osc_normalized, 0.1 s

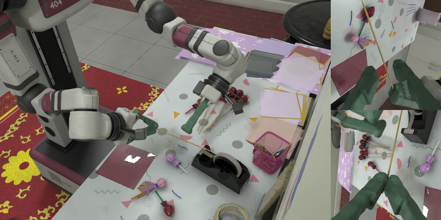R 397 -85 199, 28 76 -59, -11 -59 -80, 0. L 485 -37 199, -23 -78 -59, 33 -63 70, 22. Camera 769 -533 813, -42 59 -69, 85 52 -7

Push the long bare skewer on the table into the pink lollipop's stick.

[0.000, 0.000, 0.000, 0.000, 0.000, 0.000, 1.00, 0.000, 0.000, 0.000, 0.000, 0.000, 0.000, 0.57]
